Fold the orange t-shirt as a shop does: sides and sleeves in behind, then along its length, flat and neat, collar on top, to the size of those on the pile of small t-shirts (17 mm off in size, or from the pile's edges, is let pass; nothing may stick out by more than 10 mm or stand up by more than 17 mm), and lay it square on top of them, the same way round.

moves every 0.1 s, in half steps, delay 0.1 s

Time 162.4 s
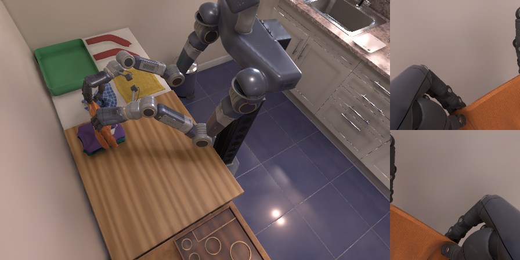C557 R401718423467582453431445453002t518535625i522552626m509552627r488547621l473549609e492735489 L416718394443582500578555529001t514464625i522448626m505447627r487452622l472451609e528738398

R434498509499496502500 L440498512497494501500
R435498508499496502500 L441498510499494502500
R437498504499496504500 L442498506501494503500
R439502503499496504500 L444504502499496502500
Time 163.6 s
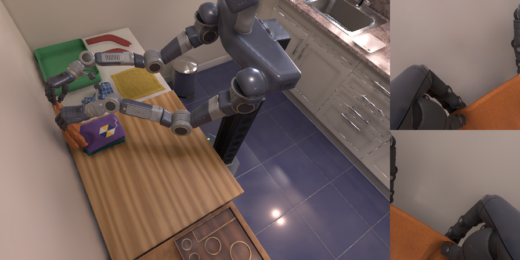C557 R363726423469581450436443448002t519535625i522552626m509552627r488547621l473549609e467710486 L380725396441581493574557535001t514464625i522448626m505447627r487452622l472451609e506720402

L499500497
hold
R506496500
hold
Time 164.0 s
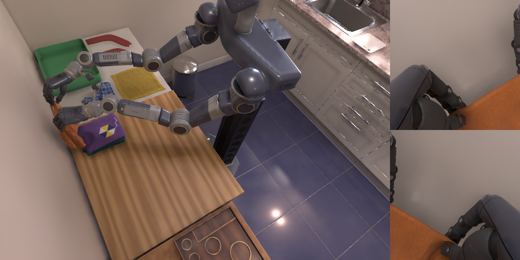C557 R362726423469580450436443448002t519535625i522552626m509552627r488547621l473549609e467709485 L379725396441580493574557535001t514464625i522448626m505447627r487452622l472451609e506720402

hold
R504496500
R507494498 L503498497
hold
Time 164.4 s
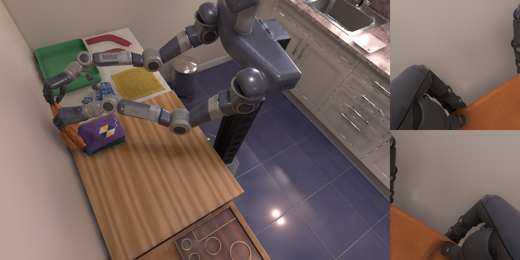C557 R362725423469581450436443448002t519535625i522552626m509552627r488547621l473549609e467709485 L379726396441580493574557535001t514464625i522448626m505447627r487452622l472451609e506720402

L505498498
hold
L504498500500498500500
hold
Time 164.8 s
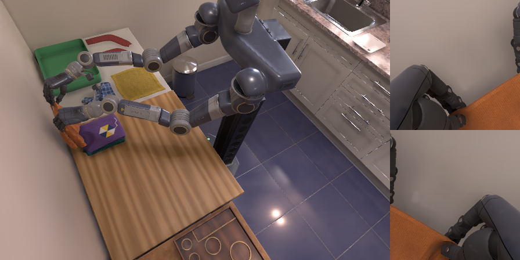C557 R362725423469581450436443448002t519535625i522552626m509552627r488547621l473549609e467709485 L379726395441580493574557535001t514464625i522448626m505447627r487452622l472451609e506720402

L503498499
hold
hold
hold
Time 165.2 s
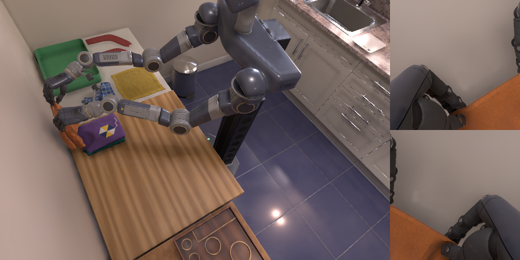C557 R362725423469581450436443448002t519535625i522552626m509552627r488547621l473549609e467709485 L379726395441581493574557535001t514464625i522448626m505447627r487452622l472451609e506720402

hold
hold
hold
hold
